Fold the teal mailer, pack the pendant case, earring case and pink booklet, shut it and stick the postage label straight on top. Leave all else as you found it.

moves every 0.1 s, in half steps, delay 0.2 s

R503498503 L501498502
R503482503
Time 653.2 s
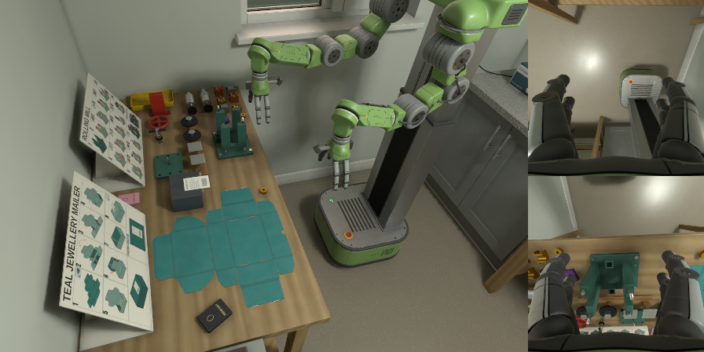C547 R500714546500600500524500403126t518426647i518574647m482574647r482426647e567666581 L566725472500600500476500597126t518574647i518426647m482426647r482574647e632683507

R501456502
R501436502
R504432502
R504450502
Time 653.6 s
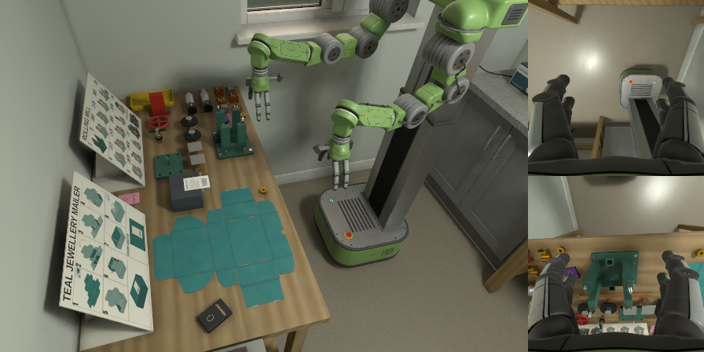C547 R499707546500600500524500403126t518426647i518574647m482574647r482426647e566662581 L566725472500600500476500597126t518574647i518426647m482426647r482574647e632683507

R501476502
hold
hold
hold
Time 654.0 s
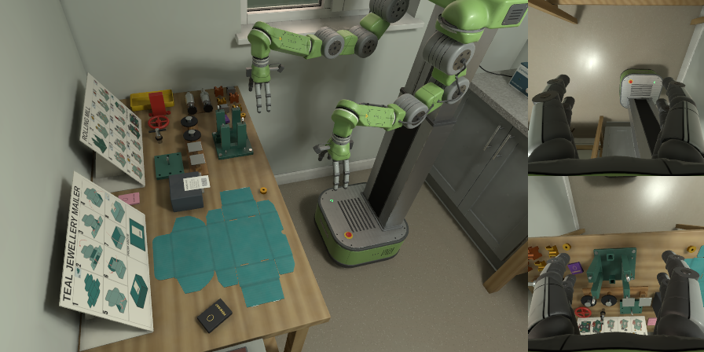C547 R500700546500600500524500403126t518426647i518574647m482574647r482426647e566658580 L566725472500600500476500597126t518574647i518426647m482426647r482574647e632683507

R504498502
R502500509501498502500t500503500i500497500m500497500r500503500 L501498502t500497500i500504500m500504500r500496500
R493514529508492509500t500509500i500491500m500491500r500509500 L494500502497504500500t500491500i500509500m500509500r500491500
R483534558518484519500t500512500i500488500m500488500r500512500 L483500504493508501500t500488500i500512500m500512500r500488500
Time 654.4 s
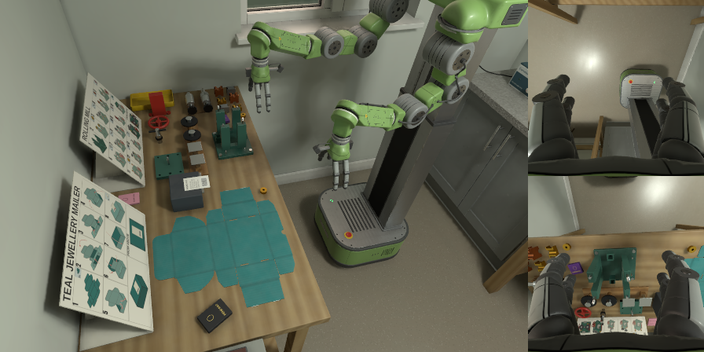C547 R499700546500600501525501403126t518427647i518573647m482573647r482427647e566658580 L566725471500600500476500597126t518573647i518427647m482427647r482573647e632683507

R478564593530476527500t500510500i500489500m500489500r500511500 L466500502490512500500t500490500i500511500m500511500r500489500
R479582619538470531500t500507500i500489500m500489500r500511500 L453502500490512500500t500493500i500511500m500511500r500489500
R486586636545464533500t500506500i500489500m500489500r500511500 L449502498489512499500t500494500i500511500m500511500r500489500
R490576641551460536500t500505500i500489500m500489500r500511500 L449498501489512499500t500495500i500511500m500511500r500489500
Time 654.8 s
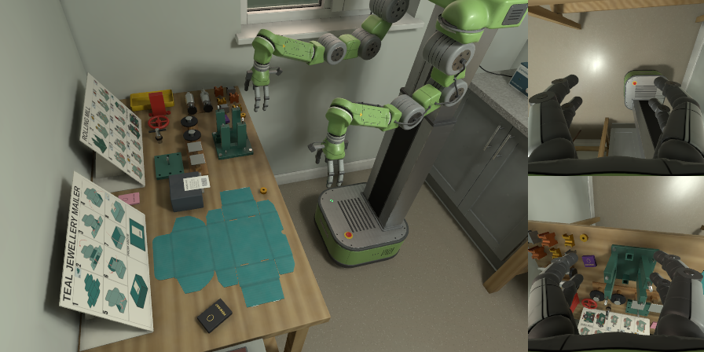C547 R495712564482597518538523410103t518440647i518559647m482559647r482441647e573671586 L559726471500600494483505598103t518560647i518441647m482441647r482559647e627684506

R492554641556452539500t500506500i500489500m500489500r500511500 L450494502487512500500t500494500i500511500m500511500r500489500
R493528633560446541500t500507500i500489500m500489500r500511500 L450492502488510502500t500493500i500511500m500511500r500489500
R491494611564442540500t500508500i500489500m500489500r500511500e610564557 L450492502488510502500t500492500i500511500m500511500r500489500
R489468587567442540500t500509500i500489500m500489500r500511500 L450490505488510502500t500491500i500512500m500512500r500488500
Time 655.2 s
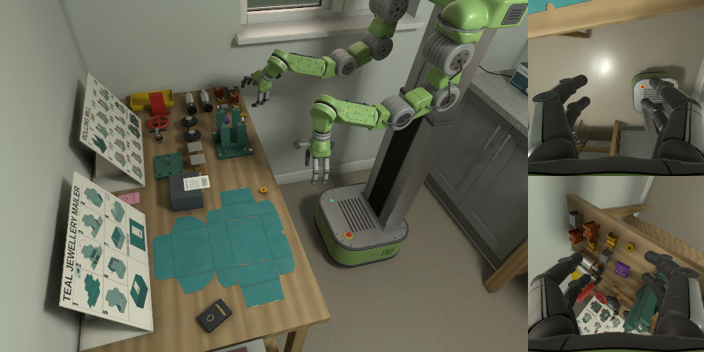C547 R491724593448576539551564443082t518448647i518545647m482545647r482455647e594691598 L548725471501599486491514599082t518553647i518455647m482455647r482545647e618683505

R487446560569444536500t500509500i500488500m500488500r500512500 L450488508488512502500t500491500i500512500m500512500r500488500
R489434540572446534500t500509500i500488500m500488500r500512500e546518521 L449488511488512502500t500491500i500511500m500511500r500489500e461502503
R489420522576450533500t500509500i500487500m500487500r500513500e563518526 L451486512488514502500t500491500i500505500m500505500r500495500e477502504
R494416508580454530500t500512500i500493500m500493500r500507500e536512515 L452486514490514503500t500488500i500504500m500504500r500496500e467498507
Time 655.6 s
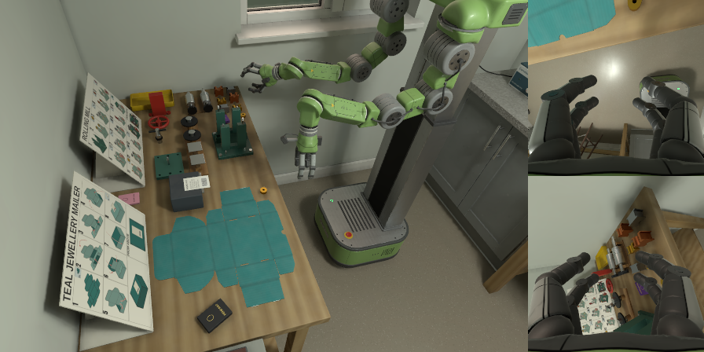C547 R487713607417539540544590502057t518459647i518532647m482532647r482468647e612698607 L537723472499598478499522598057t518541647i518468647m482468647r482532647e610682505

R499412496583458528500t500512500i500494500m500494500r500506500 L456484519490516503500t500499499i500503499m500503499r500497499
R503414485584462526500t500513500i500496500m500496500r500504500 L458484522490520503500t500492498i500516496m500516496r500484496
R507422474587468527500t500504499i500491498m500491498r500509498 L462490526490524503500t500497500i500501500m500501500r500499500
R509428467589472525500t500512495i500479492m500479492r500521492 L469496528490526503500
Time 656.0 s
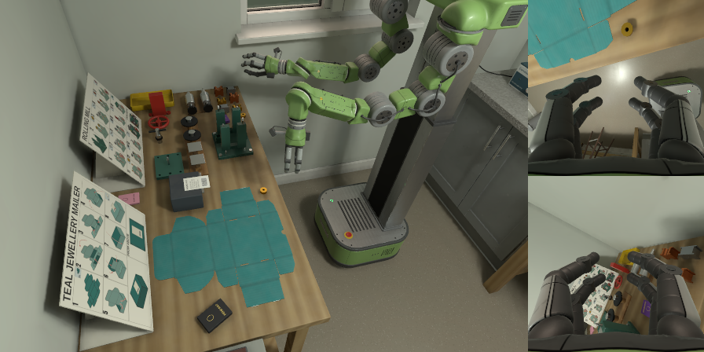C547 R486697607404507526521580556037t518471647i518524647m482524647r482476647e619700610 L528721475496596472508528596046t518534647i518472646m482472646r482528646e605682506

R511436457590476524500t500503499i500497499m500497499r500503499 L485504528491528505500t500498501i500498501m500498501r500502501
R513442453590480524500t500509498i500493498m500493498r500507498 L502512527494530505500t500498500i500497500m500497500r500503500
R515452446592482523500t500498503i500511504m500511504r500489504 L518520524497530503500i500498500m500498500r500502500
R515462443592484523500t500498502 L529520520497530503500
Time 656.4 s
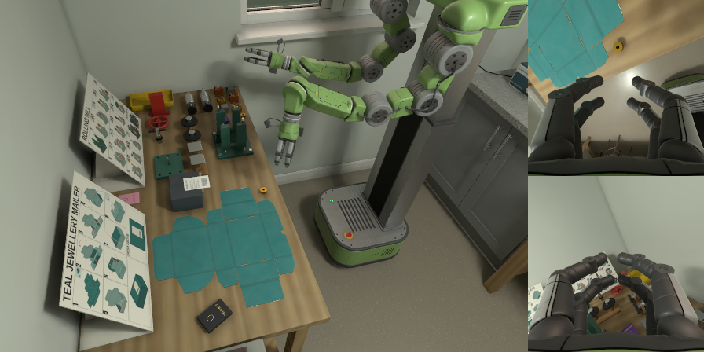C547 R487682599402481503497531595015t518480645i518512644m482512644r482488644e624701611 L522721480488594468526535590038t518529647i518475646m482475646r482525646e603683510

R518474441592484523500 L538522518500530503500
R518482441590486524500 L545520517503530503500
R520492437589486523500e489514499 L550516516503530503500
R522502435590484521500 L551512515503528503500
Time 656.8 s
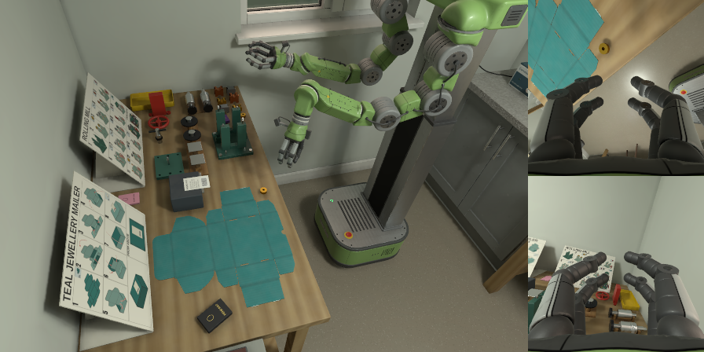C547 R491675586407473477487465593025t518479647i518520647m482520647r482480647e624705611 L528725485479593470544537582039t518528647i518473646m482473646r482527646e613690512

R525516436592480520500e494498499 L552506516501528502500e561526504
R527532439591478518500e489502499 L554502518503528503500e531516503
R532546442591476516500 L552494519503528503500e559514506
R536558449590474514500 L549490522504528505500e559508508
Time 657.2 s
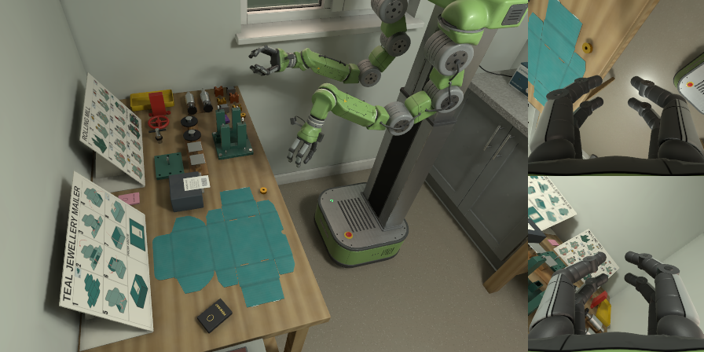C547 R495677572414483451488415550026t518479647i518521647m482521647r482479647e623707611 L539727488471593477560537571039t518528647i518473646m482473646r482527646e627696513

R544570459590470508500 L545486523504530505500e552506506
R551580468589468504500 L540486524503530503500
R560586484588464500500 L534486526503530503500
R565590500587462495500 L529486525501530504500
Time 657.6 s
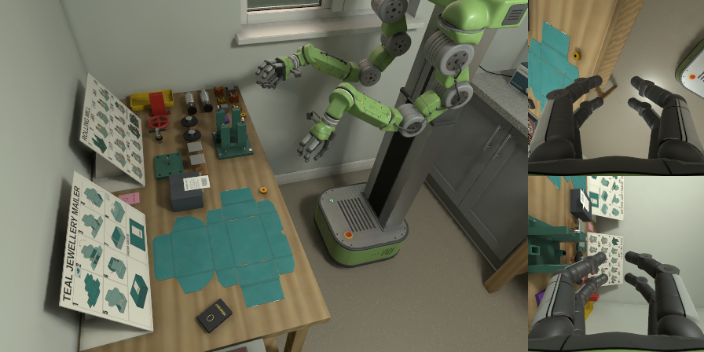C547 R503691562426514435493401487026t518479647i518521647m482521647r482479647e623706611 L548725493463592486572538558039t518528647i518473646m482473646r482527646e639699514

R573586520587460493500 L523488528500530503500
R581582535586460488500 L519490529500530503500
R586570554585458484500 L515492527500530503500
R583554566580460481500 L512494524498530504500
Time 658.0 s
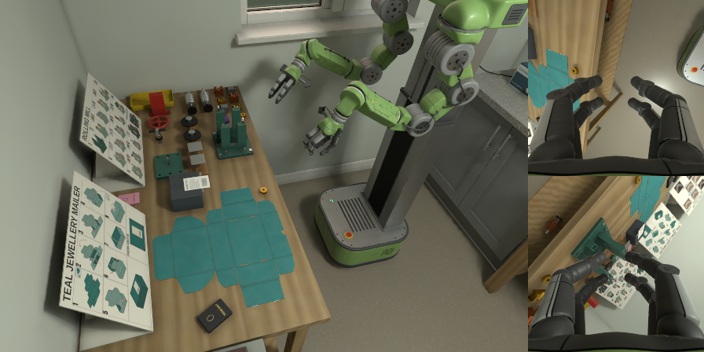C547 R518711563444557440502428430026t518479647i518521647m482521647r482479647e624704611 L553722499459591494582540541039t518528647i518473646m482473646r482527646e647699515

R568534566566466482500 L507496521498524504500
R548518551547476487500 L506498516500516503500
R524508526525486492500 L504498507500508500500
R509502508 L503500503
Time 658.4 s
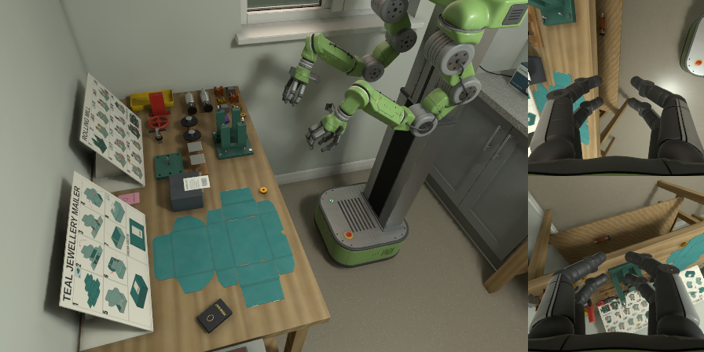C547 R535723578466588468519473406026t518479647i518521647m482521647r482479647e625700611 L555721504456590502587543523039t518528647i518473646m482473646r482527646e651699516

L500500500
hold
hold
hold
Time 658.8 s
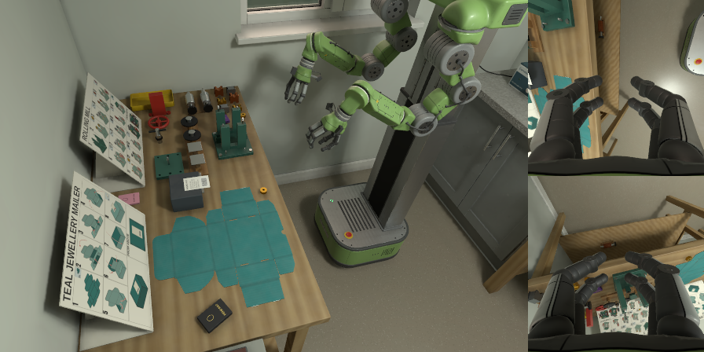C547 R536723579468590471521477405026t518479647i518521647m482521647r482479647e624700611 L555721505456590502588542522039t518528647i518473646m482473646r482527646e651699516

L504498502
R506498501
L503498500
hold
hold
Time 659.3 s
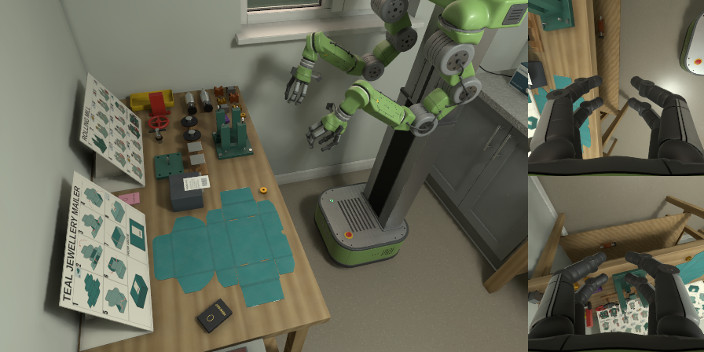C547 R536723579468590471521477405026t518479647i518521647m482521647r482479647e624700611 L555721505456590502588542522039t518528647i518473646m482473646r482527646e651699516

hold
B501502500
B502507500
B504515500
B506523501
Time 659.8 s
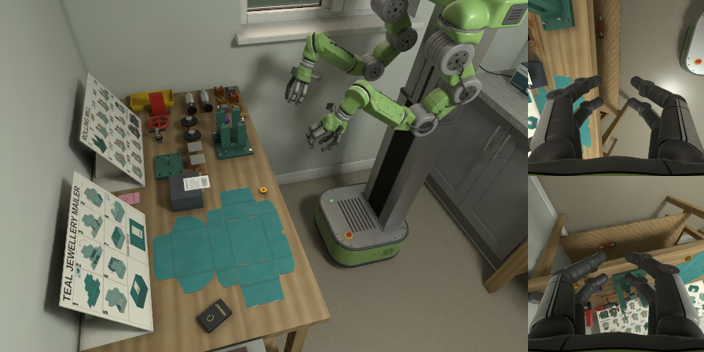C547 R536723579468590470521476405026t518479647i518521647m482521647r482479647e625700611 L555721504456590502588542522039t518528647i518473646m482473646r482527646e651699516

B508531501
B510538501
B512544501
R500500497 B514550501
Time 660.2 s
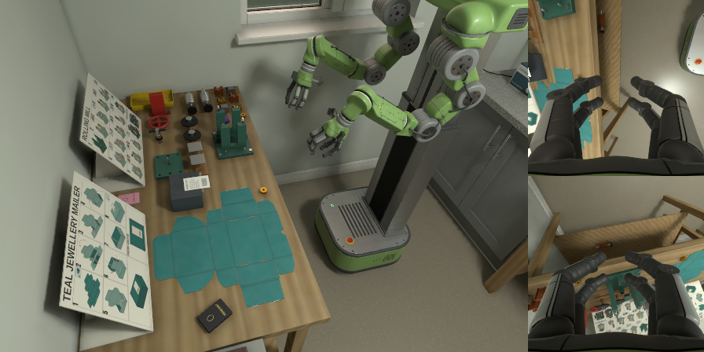C547 R536723565468590470521476405026t518479647i518521647m482521647r482479647e624700598 L555721491456590502588542522039t518528647i518473646m482473646r482527646e651699502

B515554501
B516559501
B517562501
B518565501
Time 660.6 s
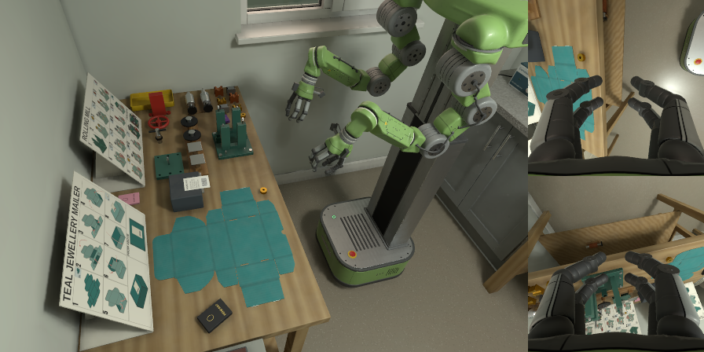C547 R536723545468590470522476405026t518479647i518521647m482521647r482479647e624700581 L555721471456590502588542522039t518528647i518473646m482473646r482527646e650699486

B518566502
B518568502
B518567502
L503498500 B517566501
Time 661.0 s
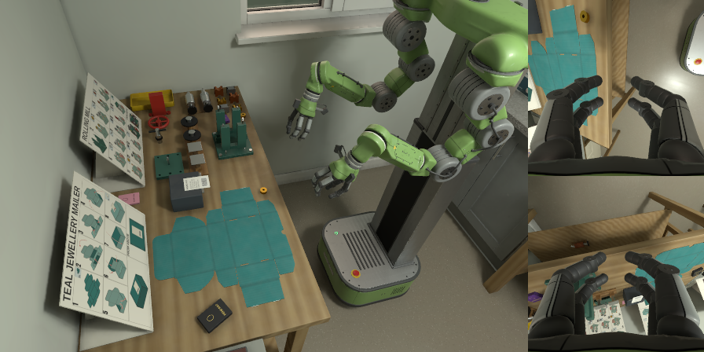C547 R535723512469590470522476405026t518479647i518521647m482521647r482479647e623700545 L555721438456590502588542523039t518528647i518473646m482473646r482527646e650699450

B517563501
B516560501
B516557502
B514553501
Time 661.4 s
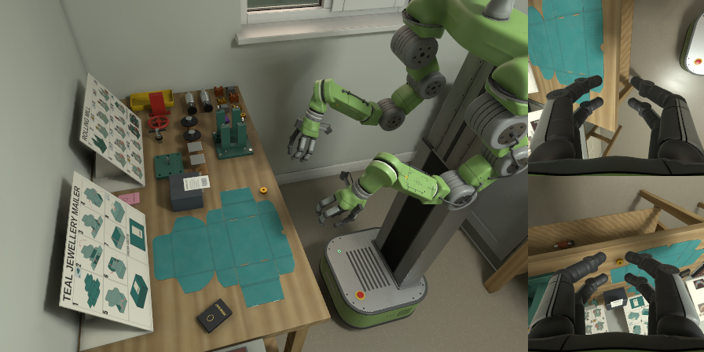C547 R535723483469590470522477405026t518479647i518521647m482521647r482479647e623700518 L555721409456590502588542523039t518528647i518473646m482473646r482527646e650699422

B513547501
B511540501
B509534501
R502498506500500500500 B507527500
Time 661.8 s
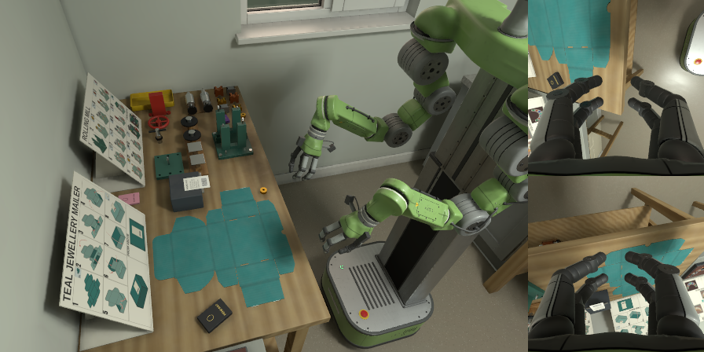C547 R535723462469590470523477405026t518479647i518521647m482521647r482479647e622700496 L555721388456590502587542524039t518528647i518473646m482473646r482527646e650699401

B505519500
R501500504 B503511500
hold
hold
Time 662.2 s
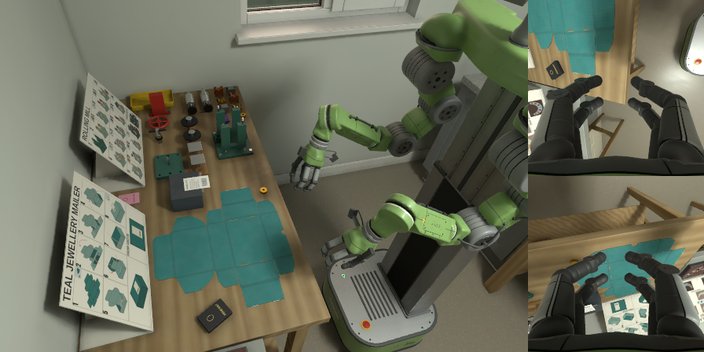C547 R535723453469590471523477405026t518479647i518521647m482521647r482479647e622700487 L555721379456590502587542524039t518528647i518473646m482473646r482527646e650699392

hold
hold
hold
hold
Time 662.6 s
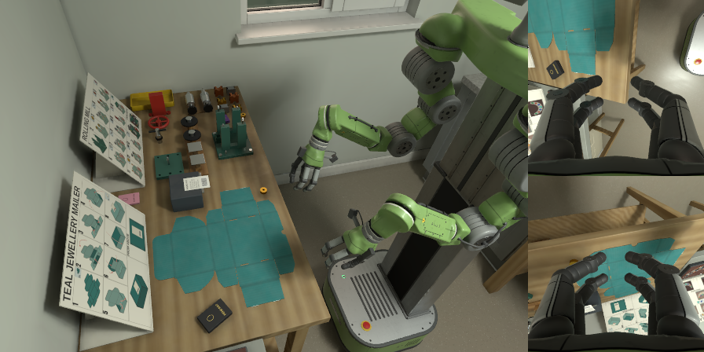C547 R535723454469590470523477405026t518479647i518521647m482521647r482479647e622700487 L555721380456590502587542523039t518528647i518473646m482473646r482527646e650699392

R465510495499502506500 L462512498501500502500
R427522496499502511500 L421524498501502504500
R405530495499504514500 L399530500502502506500
R402530495500504516500 L396530500501502507500
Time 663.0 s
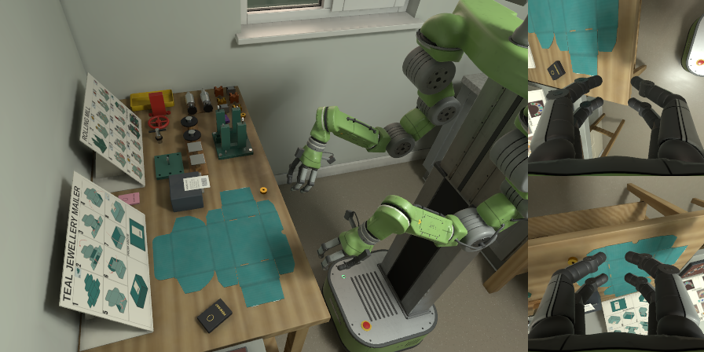C547 R528725452465589470523477405026t518479647i518521647m482521647r482479647e618701486 L547724379455589502587543523039t518528647i518473646m482473646r482527646e644700391

R405528495498504517500 L399530500501500507500
R410526494498504517500 L403528499501500507500
R412524495498504517500 L405526501501502507500
R411524496498504517500 L403526499501502507500
